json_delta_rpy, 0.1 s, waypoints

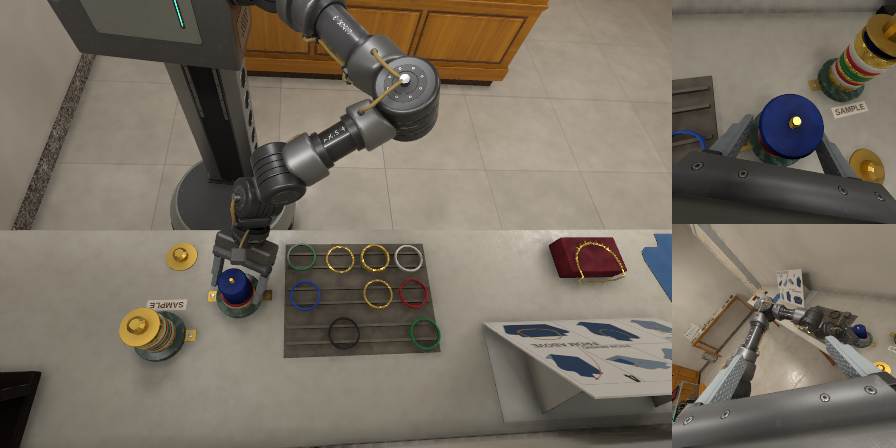R 330 64 515, 22 88 -42, 83 -39 -40, 110. L 593 230 49, 58 -20 -79, -32 -95 0, 82. Base. Camera 790 378 765, -45 6 -89, -5 99 9

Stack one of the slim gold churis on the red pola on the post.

{"right": {"position": {"x": -0.4, "y": -0.1, "z": 0.2}}, "left": {"position": {"x": -10.5, "y": 9.4, "z": 10.0}, "rotation": {"roll": 0.1, "pitch": -0.2, "yaw": -0.4}}, "base": {"forward": 0.2, "left": 0.0, "turn_left": 0.0}}
